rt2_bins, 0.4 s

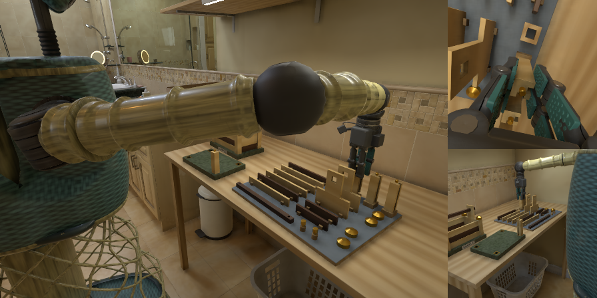R 917 -283 120, 0 0 -100, 96 27 0, 23. Base. Camera 283 -859 491, 27 89 -36, 95 -30 -3

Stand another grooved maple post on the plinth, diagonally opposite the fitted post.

0 113 153 165 129 128 118 255 128 128 128
